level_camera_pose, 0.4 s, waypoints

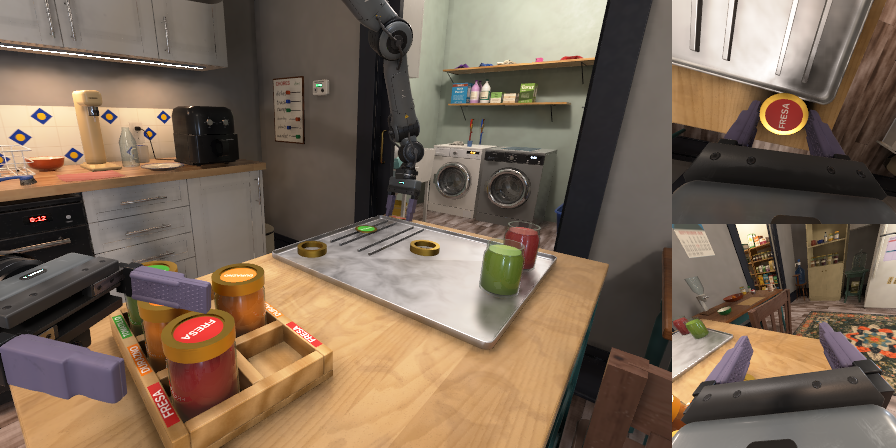R -134 158 229, 98 10 -18, -18 0 -98, 94. L 213 312 1100, -15 97 -17, -80 -2 60, 64. Base. Camera 330, 0 30 95, 100 -1 0
R466539307598510482482500402094 L553578525485597483420498560064 B500500500

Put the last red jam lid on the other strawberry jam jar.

L554574523485597483420498560055
